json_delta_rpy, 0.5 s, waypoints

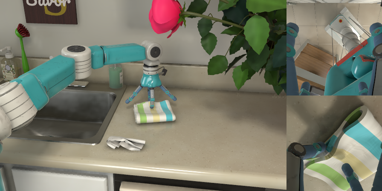R 193 -820 42, -4 2 -100, -85 52 5, 40, tips 0 -27 124, 96 0 109, 0 27 123, -94 0 111. L 288 -42 327, 0 0 -100, 0 -100 0, 126, tips 0 73 123, 73 0 123, 0 -73 123, -73 0 123. Camera -657 -147 578, 73 -54 -42, -60 -80 0

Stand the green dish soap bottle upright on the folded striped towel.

{"right": {"position": {"x": 59.4, "y": 27.6, "z": 17.2}, "rotation": {"roll": -2.4, "pitch": -4.8, "yaw": 0.1}, "thumb": {"thumb_x": 0.0, "thumb_y": -0.6, "thumb_z": 0.2}, "index": {"index_x": 0.4, "index_y": 0.0, "index_z": -0.2}, "middle": {"middle_x": 0.0, "middle_y": -0.1, "middle_z": 0.0}, "ring": {"ring_x": -1.9, "ring_y": 0.0, "ring_z": -1.9}}, "left": {"position": {"x": 0.0, "y": 0.1, "z": 0.0}}}
